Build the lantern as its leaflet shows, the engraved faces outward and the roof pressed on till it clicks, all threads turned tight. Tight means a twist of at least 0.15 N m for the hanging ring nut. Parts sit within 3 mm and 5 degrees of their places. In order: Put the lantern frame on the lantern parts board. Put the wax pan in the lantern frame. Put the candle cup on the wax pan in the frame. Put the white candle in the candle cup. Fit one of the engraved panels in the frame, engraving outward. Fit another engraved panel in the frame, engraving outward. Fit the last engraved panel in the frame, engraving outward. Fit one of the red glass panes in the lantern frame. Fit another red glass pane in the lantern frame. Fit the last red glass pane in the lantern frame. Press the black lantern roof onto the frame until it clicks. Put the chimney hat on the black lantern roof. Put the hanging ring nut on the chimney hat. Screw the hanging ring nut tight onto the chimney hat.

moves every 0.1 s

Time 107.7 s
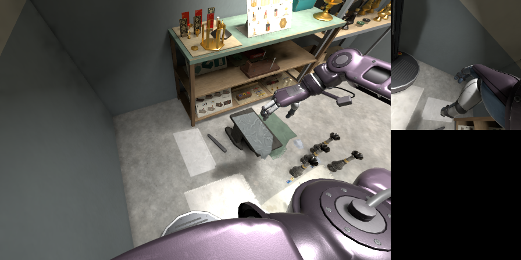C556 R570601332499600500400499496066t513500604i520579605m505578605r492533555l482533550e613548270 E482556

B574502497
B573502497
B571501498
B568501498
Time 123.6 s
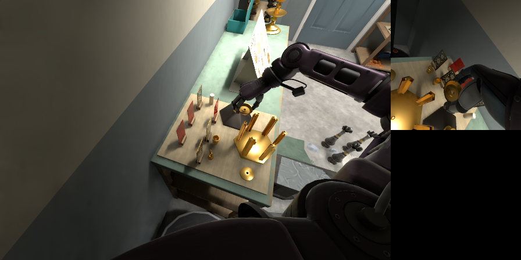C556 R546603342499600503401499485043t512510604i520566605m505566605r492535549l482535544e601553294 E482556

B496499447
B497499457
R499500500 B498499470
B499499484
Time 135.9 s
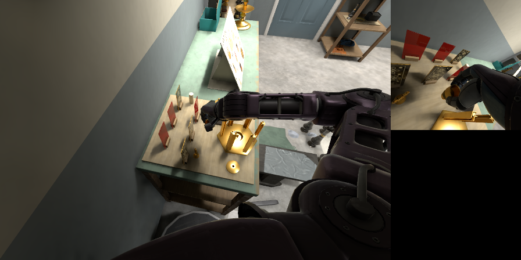C556 R516616338502600501448501586022t513521604i520555605m504556605r492534549l482534544e593563303 E482556

R533459498497479501500i499489497r500501499l500501499
R535469498497478502500
R531484499498482502500
R527495500499485501500
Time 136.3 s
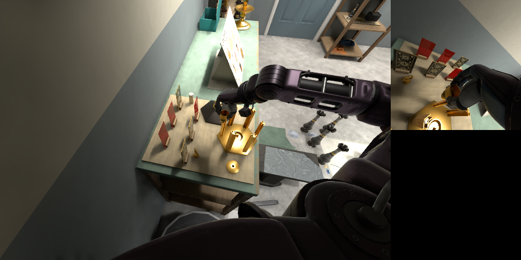C556 R529604337501600498427502568022t513521604i520555605m504556605r492534548l482535543e604553291 E482556

R526500500500487500500t501522493r499501499l500501500
R529506503500487500500
R534517508500487500500
R532530510500489499500
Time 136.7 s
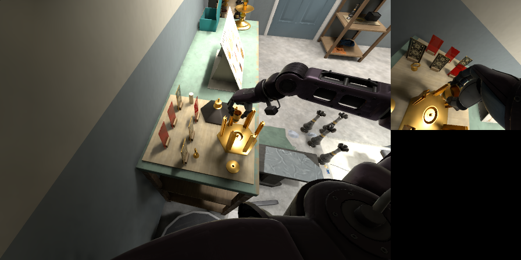C556 R541607339500600498415501553022t512521604i520555605m504556605r491535547l482535543e608552283 E482556

R523540507501492499500
R512543503501495499500
R505539500
R502530499501499500500
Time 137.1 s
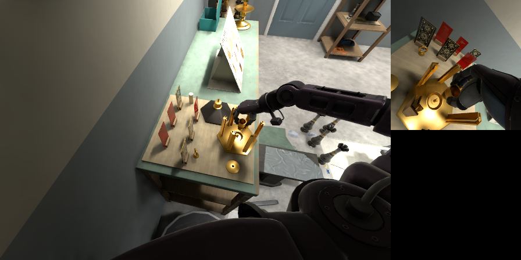C556 R548623341501600499411502546022t512521604i520555605m504556605r491535547l482535543e607555284 E482556

R501521499
R500512499
R500504499501500500500t503522492r500501500
hold
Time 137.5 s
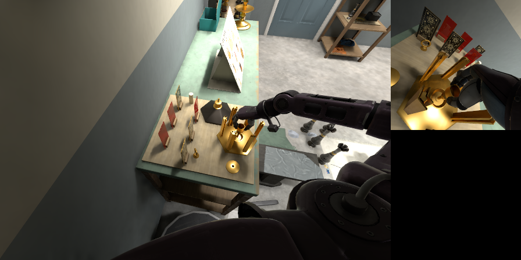C556 R548629341501600500411501546022t512521604i520555605m504556605r491535547l482535543e606556285 E482556

R499499499
hold
hold
R499501499
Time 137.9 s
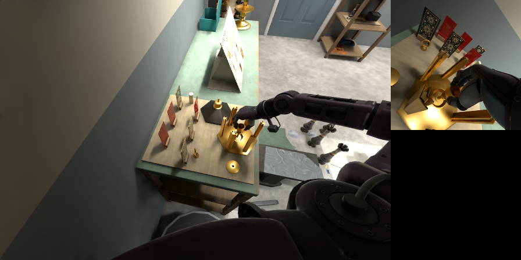C556 R548629341501600500411501546022t512521604i520555605m504556605r491536547l482535543e606556285 E482556

R499503499501500501500
R499504499t504522493i498488496
R499504499501500501500
R498504499
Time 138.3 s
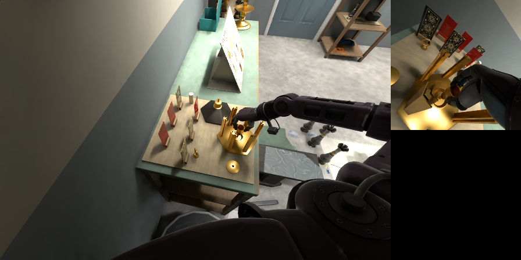C556 R548631341499600501411499546022t513521604i520555605m504556605r491536547l482535543e606557285 E482556

R498504499
R499504499501500500500
R499505499
R499505499
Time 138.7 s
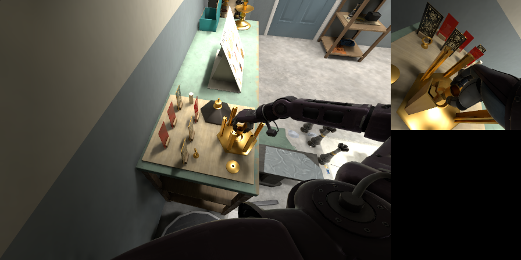C556 R548633341499600502411498546022t513521604i520555605m504556605r491536547l482535543e606557286 E482556

R499504499
R499504500
R499505500
R499505499
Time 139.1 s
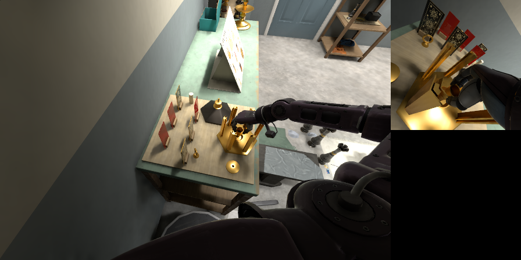C556 R548636341499600502411498546022t513521604i520555605m504556605r491536547l482535543e606558286 E482556

R499505499
R499504499t502522493
R499504499
Re499497503
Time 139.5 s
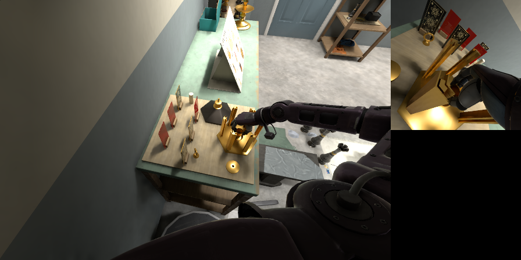C556 R548638341499600502411498546022t513521604i520555605m504556605r491536547l482535543e605559287 E482556

hold
Re500502499
hold
hold
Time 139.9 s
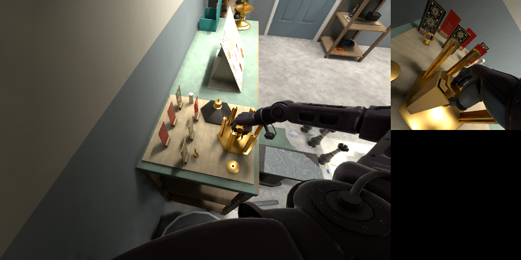C556 R548637341499600502411498546022t513521604i520555605m504556605r491536547l482535543e605559287 E482556

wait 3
Rt501515496i498492498m500493497
Rt500503499i500498499m500498499
Rt500499500i500502500m500501500
Rt500497500i500504500m500503500
Rt500494500i500507500m500506500r500500501l500500501
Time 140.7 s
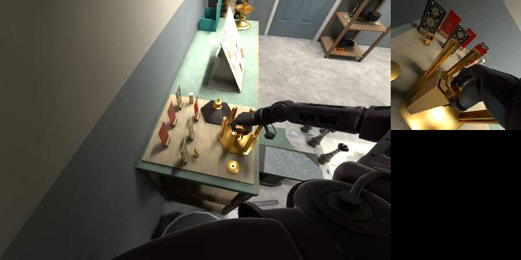C556 R548637341499600502411498546026t512519604i520558605m504558605r491536547l482535543e605559287 E482556

Rt500492500i500508500m500509500l500498502
Rt500496500m501506500r500498505l501497503
Rr500499503l500499503
R499497500l500500503
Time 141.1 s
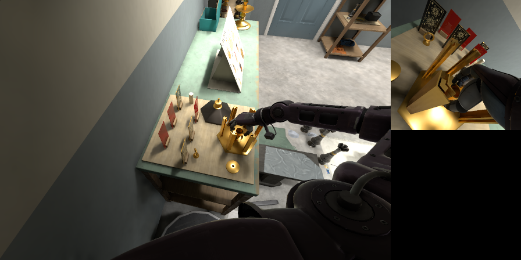C556 R548638341499600502411498546040t512513604i520565605m505566605r491534551l482533546e605559287 E482556

R499490500r500500502l500500503
R499480500l501500501
R499469499l501500501
R498461499t500501500i499499500m500499500r500499503l501500502
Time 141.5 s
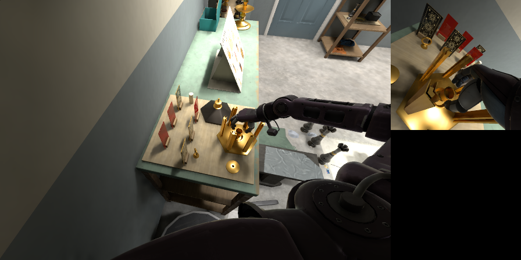C556 R548630341499600502411498546040t512513604i520565605m505566605r491534553l482533548e607556285 E482556

R498456500t501508499i499496499m500496499r500499502l500500501
R495457506499503500500t500502500i500499500m500499500r500500502l500500501
R485466521499511500500t501509499i500495500m500495499r500500499l500500499
R476477535499519499500t500500501i500500501m500499500r500500501l500499500
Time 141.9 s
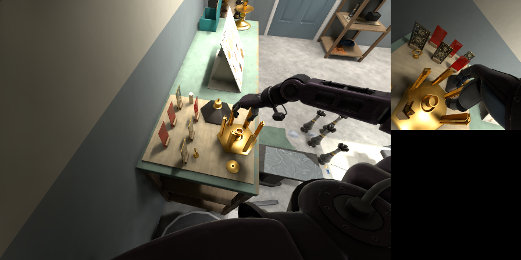C556 R546614344499600502414499551032t513518604i520563605m505563605r492534555l482533550e607553284 E482556

R469489545499525499500t500508499i500496499m500496499r500500499l500500499
R467498548499527500500t499496501i500501500m500501501r500500501l500500501
R465504548500528500500
R464507546500528500500e461512541
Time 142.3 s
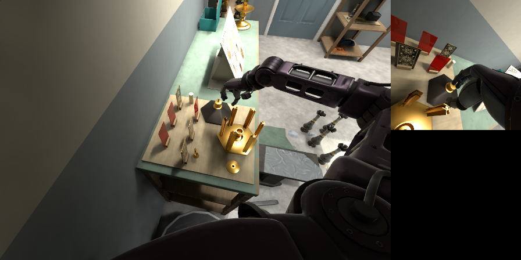C556 R534612362500600499438501578030t512519604i520562605m505561605r492534555l482533550e597559299 E482556

R462509544500529499500t500498500
R461512541500529499500
R459515538500528499500
R457518536501528499500
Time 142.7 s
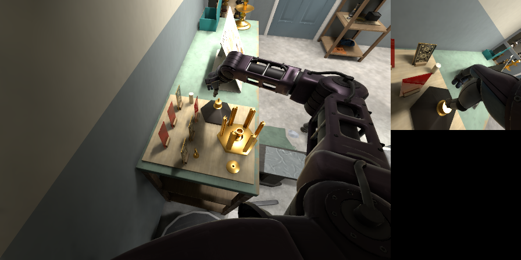C556 R519616380500600497473502596033t512517605i520562605m505562606r492534556l482533550e576564315 E482556

R457520533501527499500
R459520528501525499500
R464520522501522499500
R472518516502518499500
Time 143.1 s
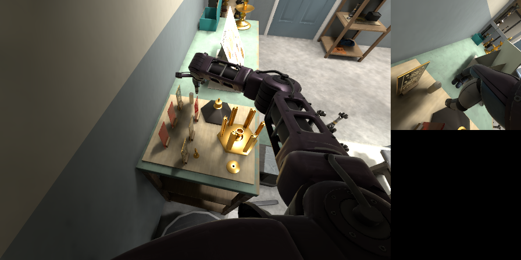C556 R503624392500600497508503600033t512517605i520562605m505562606r492534556l482533550e550570323 E482556

R480514510502513500500
R487510505502507500500
hold
R498502500501501499500
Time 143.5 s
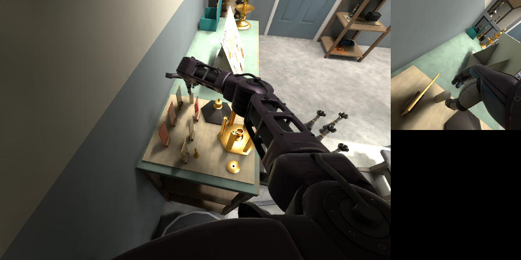C556 R497628395499600499521501598033t512517605i520562605m505562606r492534556l482533550e538572323 E482556

R499500499
hold
hold
R500503499
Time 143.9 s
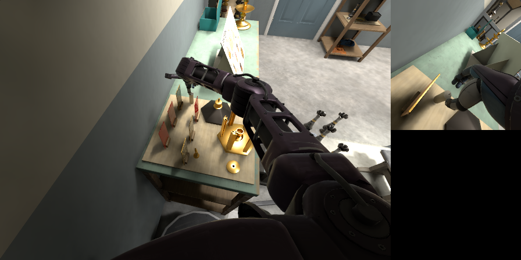C556 R497628396500600499521501598033t512517605i520562605m505562606r492534556l482533550e537572323 E482556

R500508499501500500500
R500514498
R500517498t500503500i500497500m500497500
R501515499t500505500i500495500m500494500
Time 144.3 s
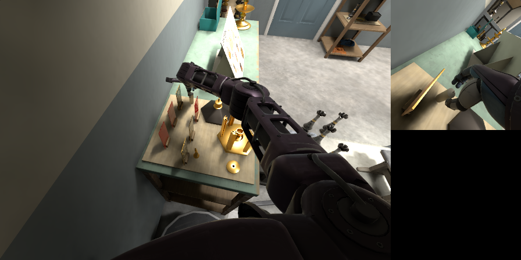C556 R497634396500600500521500598032t512517605i520562605m505561606r492534556l482533550e536575322 E482556

R500512499t500505500i500495500
R499507499t500505500i500495500m500494500
Rt500504500i500495500m500494500
Rt500504500i500495500m500494500
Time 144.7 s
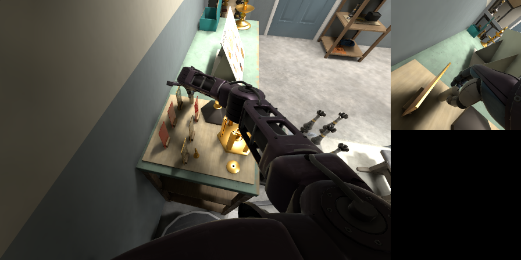C556 R497637396500600500521500598019t513523605i520555605m505554606r492534556l482533550e535576321 E482556

Rt500499500i500495500m500499499
Ri500494500
Rt500504499i500499499m500497499
Rt501512497i499497498m500494498r500500499l501500499
